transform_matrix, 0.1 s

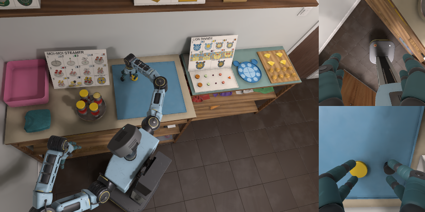R 465 -559 96, 0 0 -100, 73 69 0, 59, tips 18 -37 130, 19 38 131, -19 37 131, -19 -37 131. L 327 176 349, 0 0 -100, 0 -100 0, 112, tips 19 66 131, 19 -66 131, -19 -66 131, -19 66 131. Base. Camera -97 236 1607, 14 -43 -89, -83 -55 14
right matrix: -0.687 0.726 -0.003 0.465 0.726 0.687 0.001 -0.559 0.003 -0.001 -1.000 0.096; gripper: 0.059; thumb: 0.018 -0.037 0.130; index: 0.019 0.038 0.131; middle: -0.019 0.037 0.131; ring: -0.019 -0.037 0.131
left matrix: 1.000 0.000 -0.001 0.327 0.000 -1.000 0.002 0.176 -0.001 -0.002 -1.000 0.349; gripper: 0.112; thumb: 0.019 0.066 0.131; index: 0.019 -0.066 0.131; middle: -0.019 -0.066 0.131; ring: -0.019 0.066 0.131
base: 0.000 0.000 0.000

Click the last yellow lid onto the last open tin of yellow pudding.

right matrix: -0.688 0.726 -0.003 0.466 0.726 0.688 -0.001 -0.559 0.001 -0.003 -1.000 0.095; thumb: 0.019 -0.038 0.130; index: 0.019 0.037 0.131; middle: -0.019 0.038 0.131; ring: -0.019 -0.038 0.131
left matrix: 1.000 0.000 -0.002 0.328 0.000 -1.000 0.002 0.177 -0.002 -0.002 -1.000 0.348
base: -0.004 -0.039 0.000
